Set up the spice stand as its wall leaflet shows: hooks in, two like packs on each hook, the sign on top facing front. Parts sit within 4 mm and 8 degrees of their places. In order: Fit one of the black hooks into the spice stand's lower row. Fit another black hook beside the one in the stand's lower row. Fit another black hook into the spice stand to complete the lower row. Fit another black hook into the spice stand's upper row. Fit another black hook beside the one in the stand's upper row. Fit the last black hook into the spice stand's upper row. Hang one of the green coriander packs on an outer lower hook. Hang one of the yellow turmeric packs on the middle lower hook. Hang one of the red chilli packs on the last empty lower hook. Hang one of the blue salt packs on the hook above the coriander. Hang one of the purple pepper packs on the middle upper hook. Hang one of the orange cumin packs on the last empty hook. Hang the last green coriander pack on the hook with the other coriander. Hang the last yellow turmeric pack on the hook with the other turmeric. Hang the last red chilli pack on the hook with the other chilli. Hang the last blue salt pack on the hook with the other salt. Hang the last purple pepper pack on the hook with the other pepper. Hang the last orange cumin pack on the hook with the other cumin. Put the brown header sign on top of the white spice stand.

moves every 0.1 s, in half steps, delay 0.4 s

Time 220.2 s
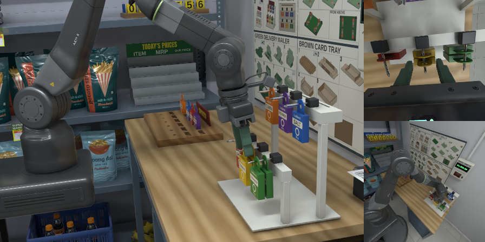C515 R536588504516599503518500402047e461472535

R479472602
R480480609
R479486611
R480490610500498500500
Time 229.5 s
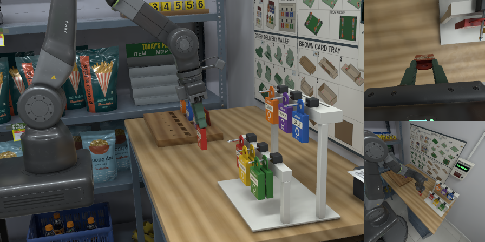C515 R513586547518598504519501402030e440461553

R532508465
R518502487
hold
hold
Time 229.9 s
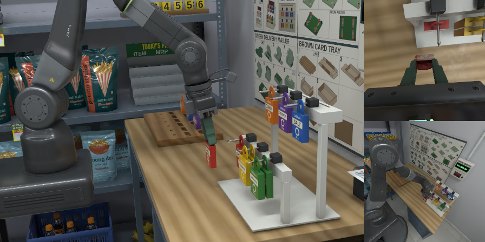C515 R518591526517598504518501402030e449465545

hold
hold
hold
R497500503
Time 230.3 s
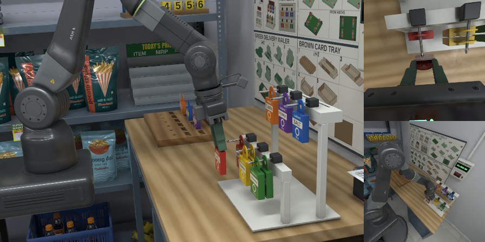C515 R523592521517599503518500402030e454467543

R498500505
hold
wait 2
R510496502
R524494504
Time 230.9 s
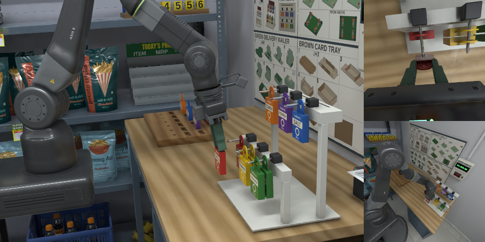C515 R523593522517598503518500402030e454467543

R532496507500498500500
R535498508
R528502507
R519504502
R507504501
